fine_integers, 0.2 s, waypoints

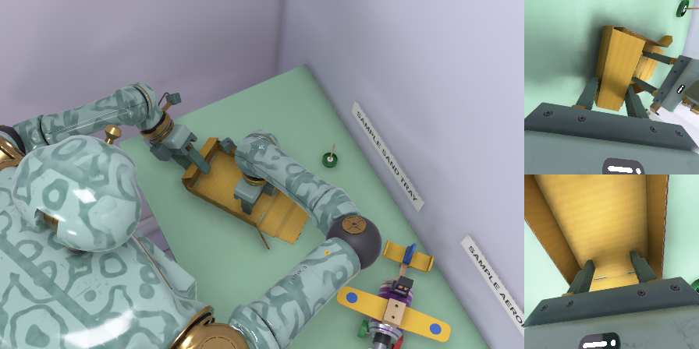R 417 -19 14, 0 0 -100, 99 17 0, 64. L 373 115 52, 13 -63 -77, 15 -75 64, 46. Base. Camera -59 -370 1383, 35 25 -90, 64 -77 3
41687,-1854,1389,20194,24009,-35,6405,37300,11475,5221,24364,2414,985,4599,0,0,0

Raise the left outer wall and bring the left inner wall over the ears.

41610,-1855,261,20187,24030,32,6419,37472,11328,5320,24246,2411,973,4171,-11,46,9
